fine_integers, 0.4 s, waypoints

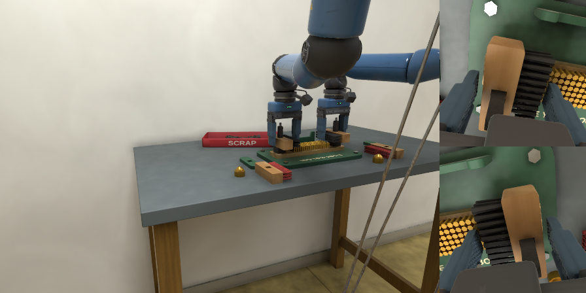R 470 -102 885, 0 0 -100, -2 -100 0, 74. L 473 84 885, 0 0 -100, -2 -100 0, 74. Base. Camera -252 552 1083, 92 -32 -25, -34 -94 -3
47028,-10204,88458,31415,-286,-6,7448,47270,8352,88459,31384,-279,-50,7448,0,0,0

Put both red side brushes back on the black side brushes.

46317,-11221,94274,31421,-285,25,7448,46556,9026,91741,31378,-278,-22,7448,9,11,2
